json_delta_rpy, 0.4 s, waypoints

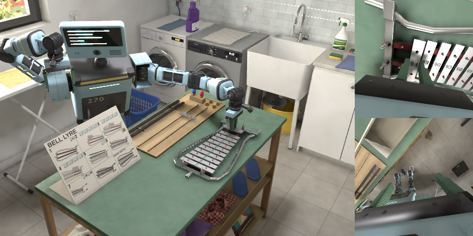R 361 -238 385, 0 0 -100, 0 -100 0, 110. L 567 615 61, 0 0 -100, 53 -84 0, 24. Base. Camera 2046 -290 1145, -80 31 -51, 36 93 0

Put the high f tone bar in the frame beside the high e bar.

{"right": {"position": {"x": -0.1, "y": 0.0, "z": 0.0}}, "left": {"position": {"x": 0.0, "y": 0.1, "z": -9.2}, "rotation": {"roll": 0.0, "pitch": 0.0, "yaw": 0.1}, "grip": 0.00}}
